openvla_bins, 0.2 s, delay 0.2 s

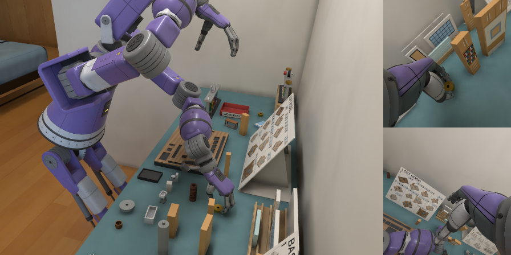R 76 -249 998, -6 88 47, 96 17 -21, 96, tips 15 -12 123, 21 106 124, 4 106 125, -13 107 122. L 90 270 1064, -5 88 47, -86 -28 43, 22, tips 15 -28 124, 23 -66 125, 5 -64 125, -10 -40 62. Base. Camera 1552, 6 -88 -47

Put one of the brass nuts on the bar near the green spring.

128 128 128 128 128 128 255 128 128 128 128 128 128 128 128 128 128 128 128 129 115 122 128 128 128 18 128 134 130 128 125 130 128 126 129 128 127 127 128 128 128
